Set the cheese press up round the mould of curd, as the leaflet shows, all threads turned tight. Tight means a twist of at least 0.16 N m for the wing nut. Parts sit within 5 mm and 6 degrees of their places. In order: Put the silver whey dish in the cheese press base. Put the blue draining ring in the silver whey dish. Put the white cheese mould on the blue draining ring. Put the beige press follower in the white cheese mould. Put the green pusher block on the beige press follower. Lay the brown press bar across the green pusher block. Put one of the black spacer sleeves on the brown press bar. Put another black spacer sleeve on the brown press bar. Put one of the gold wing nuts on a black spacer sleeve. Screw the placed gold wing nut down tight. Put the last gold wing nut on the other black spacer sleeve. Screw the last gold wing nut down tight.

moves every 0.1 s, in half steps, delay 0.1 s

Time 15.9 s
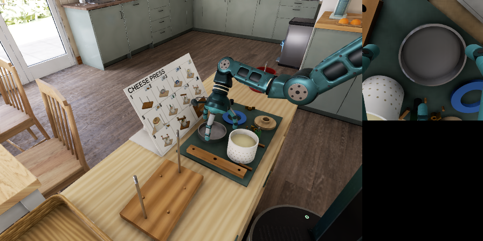C538 R533639418500600500552500585139t500422653i567539652m432539653e589577387

hold
R496500509500508500500
R491502516498518500500
R488508521498522500500
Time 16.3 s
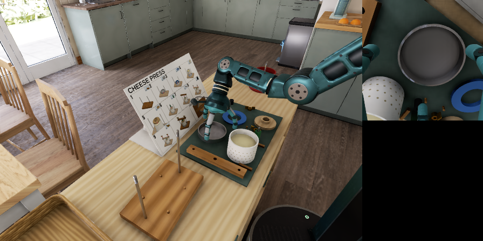C538 R533639419500600500555500583140t500422653i568539652m432539653e589577387

R489516518500520500500
R493528514502514500500
R495538507500508500500
R498536502
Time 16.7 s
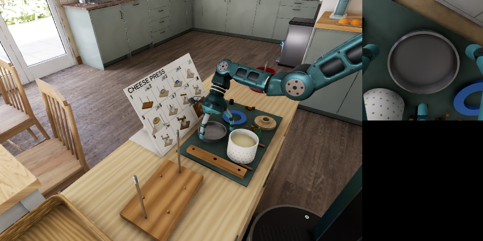C538 R531644423501600500565500576140t500422653i568539652m432539653e588575389

R500528500
R500516500
R500510500
hold
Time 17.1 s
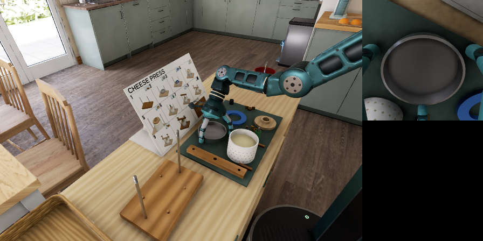C538 R531649423500600499566500575140t500422653i568539652m432539653e586574391

R500502500
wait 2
Rt500504500i497498500m502499500
Rt500509500i492496500m507496500
Rt500512500i489494500m510494500
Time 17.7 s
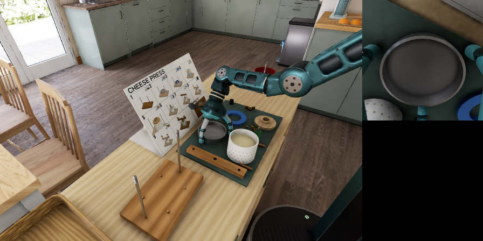C538 R531649423500600499566500575135t500424653i566538652m434538653e586573391

Ri496497500m509495500
Ri496498500m503498500
Rt500495500i496498501m502499500
Rt500501501i488493501m509495501
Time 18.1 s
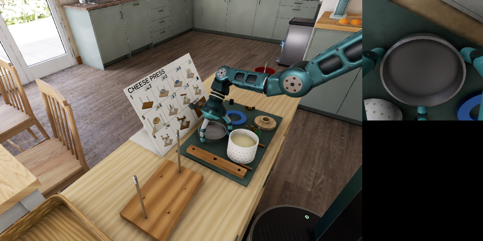C538 R531649423500600499566500575120t500432653i560534652m441534653e586573391

Rt500508502i482490501m516491501
R500498500t500512502i481489501m519489501
R500486500
R500472500t500511501
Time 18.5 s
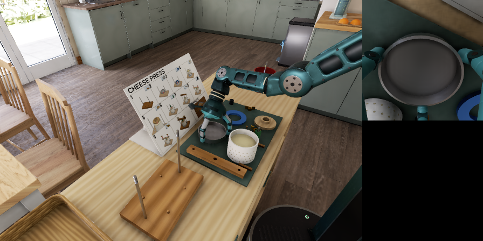C538 R531649423500600499566501575117t500431654i556533653m443533653e586573391

R500462500m517490500
R500458500
R500464498
R500476498
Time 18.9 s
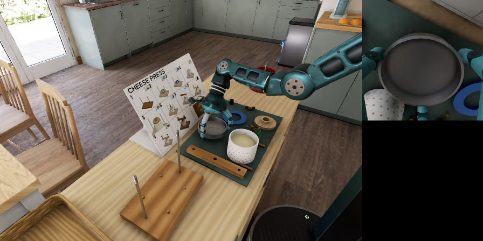C538 R531642423500600499566500575117t500431654i556533653m443533653e588575390

R500488500
hold
hold
hold
R493478487
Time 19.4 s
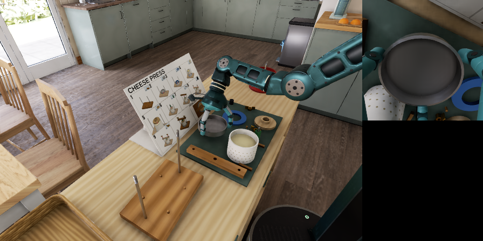C538 R531639423500600499566500575117t500431654i556533653m443533653e588575389

R486454472500502500500
R477434456500504500500
R473426446500504500500
R468420439500504500500
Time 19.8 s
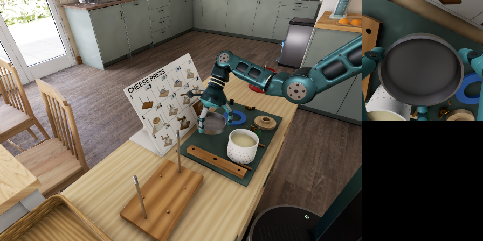C538 R529633419500600499566500575117t500431654i556533653m443533653e588577386

R467418435500504500500
R466418433500504500500
R464420434498506500500
R462420434498506500500
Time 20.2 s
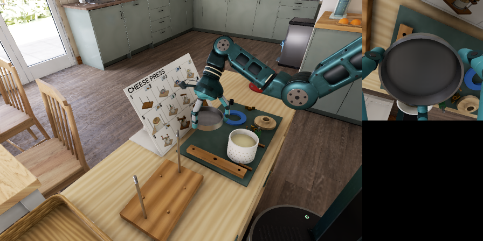C538 R521615404500600500569500572117t500431654i556533653m443533653e584577381

R462422434498504500500
R462426430498504502500
R459430427500506502500
R454444421500508500500
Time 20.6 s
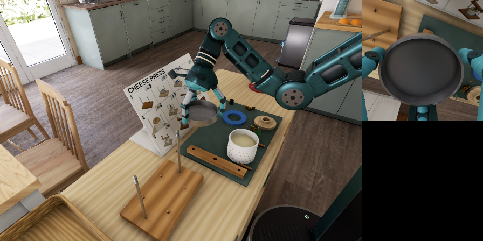C538 R513598390499600499572501570117t500431654i556533653m443533653e577574377

R445456417500508500500
R440474414500508500500
R438486414500510500500
R440498412500510500500
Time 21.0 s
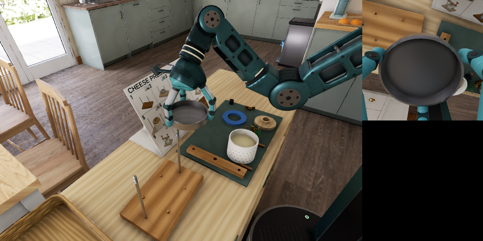C538 R502589373499600500576501566117t500431654i556533653m443533653e568569369

R440504414500510500500
R446518423500512500500
R455532436500512502500
R467556456500512502500i482489500m517489501
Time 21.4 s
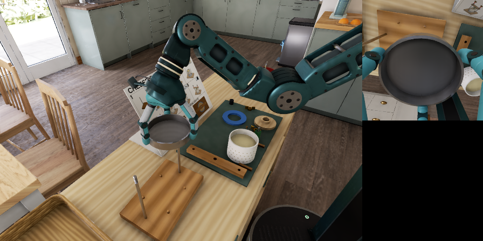C538 R489591355501600500581500559117t500431654i556533653m443533653e561564359

R480576471498512502500
R491594485498512502500
R497604495500512502500i482489500m517489500
R500610500500508502500i482489500m517489500
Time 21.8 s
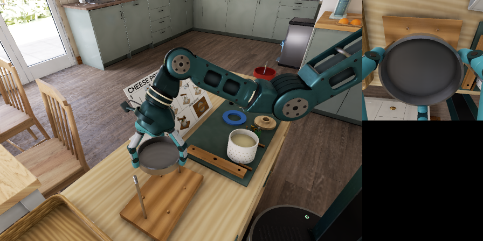C538 R484605348500600499586500552117t500431654i556533653m443533653e562567355

R502608502500504502500i482489500m517489500
R502598502i482489500m517489500
R502586502i482489500m517489500
R500562502i482489500m517489500
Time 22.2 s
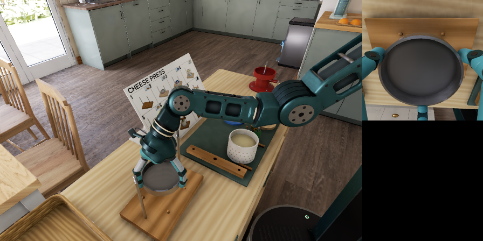C538 R484628348500600500588500548117t500431654i556533653m443533653e566570354

R500540502i482489500m517489500
R500522502i482489500m517489500
R502514502i482489500m517489500
Ri482489500m517488500
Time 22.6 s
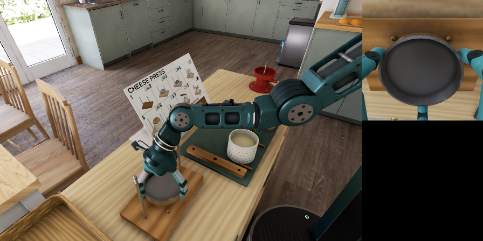C538 R484638348500600500588501548117t500431654i556533653m443533653e565569354

R500500500i482489500m517488500
Ri482489500m517488500
Ri483489500m517488500
R500500500i483489500m517488500
R500506500498500500500i483488500m517488500
R500510500i482488500m517488500
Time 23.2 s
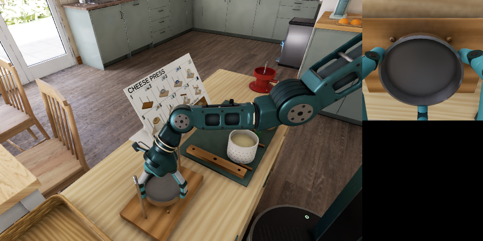C538 R484639348499600500588501548117t500431654i556533653m443533653e565569354

R500514500i483488500m517488500
R500514500i483488500m517488500
R500514500i483488500m517488500
R500512500i483488500m517488500
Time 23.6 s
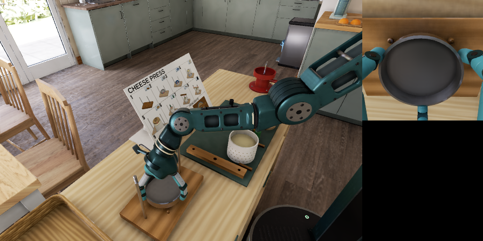C538 R484642348499600499587501548117t500431654i556533653m443533653e564568354

R500510500i483488500m517488500
R500508500i483488500m517488500
R500504500t500510501i483488500m516488500
Ri483488500m516488500
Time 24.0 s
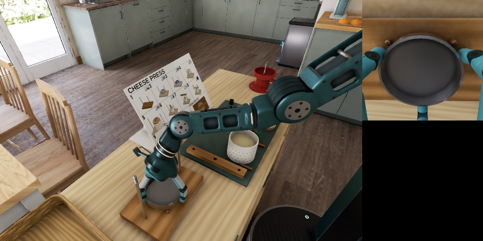C538 R484644348499600499588501548117t500431654i556533653m443533653e563567354

Ri483488500m516488500
Ri483488500m516488500
R500500500t500507501i487491501m512491501
Rt500503500i496497500m504497500
Rt500499500i501500500m499500500
Rt500499500i501501500m499501500
Rt500498500i501501500m499501500
Rt500498500i502501500m498501500
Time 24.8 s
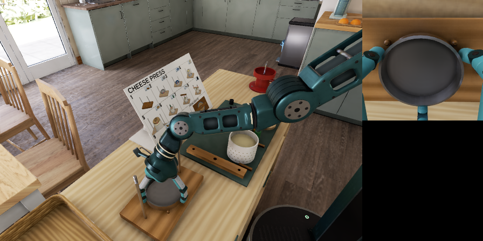C538 R484645348499600499588501548121t500429653i558534653m441534653e563567354

Rt500495500i505503500m495503500
Rt500494500i508504500m493504500
hold
Rt500499499
Rm498501499
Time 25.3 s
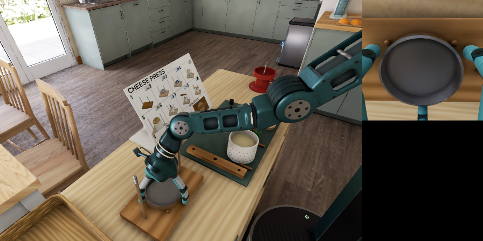C538 R484645348499600499588501548136t500422653i566538653m434538653e563567354

hold
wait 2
R500474500t500507500i496498499m505497500
R500444500t500512500i491495499m510494500
R500418500t500511500i490494500m511494500
